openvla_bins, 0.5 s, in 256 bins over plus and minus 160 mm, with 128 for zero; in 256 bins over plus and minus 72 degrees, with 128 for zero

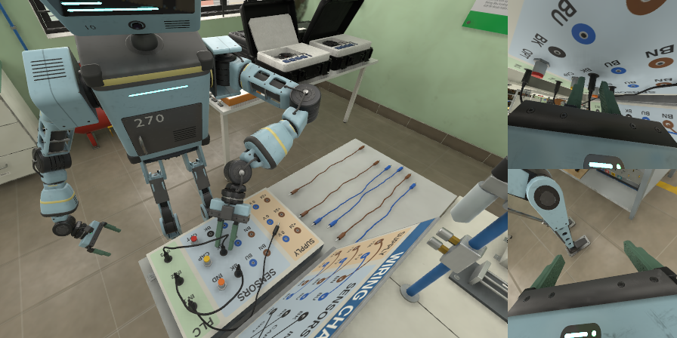R -671 348 1107, 66 51 55, 2 72 -69, 110. L -83 213 661, -18 98 -1, 98 17 -13, 28. Base. Camera 1512, 3 -73 -69

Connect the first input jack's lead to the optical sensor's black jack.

128 128 128 128 128 128 255 161 87 121 154 145 117 93 128 128 128
